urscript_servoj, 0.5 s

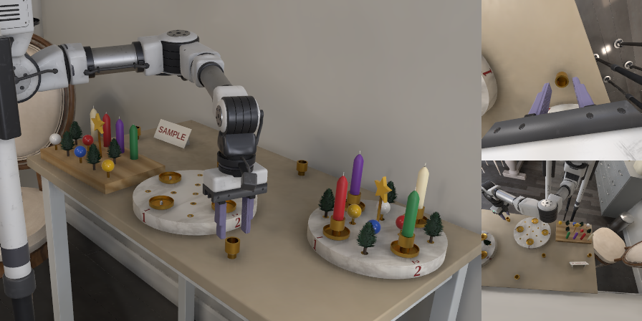R joints 24 95 96 103 86 83 -12, 365 -490 62, 0 -1 -100, -91 42 0, 42. Torso joints 615. Base. Camera -397 -1040 575, 76 54 -37, 59 -80 5
servoj([0.4240, 1.6639, 1.6692, 1.7987, 1.5066, 1.4433, -0.2085])
rq_move(157)
set_torso([0.615])
set_base([0.000, 0.000, 0.0000])

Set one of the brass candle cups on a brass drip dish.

servoj([0.4254, 1.6230, 1.7223, 1.7999, 1.5596, 1.4001, -0.2164])
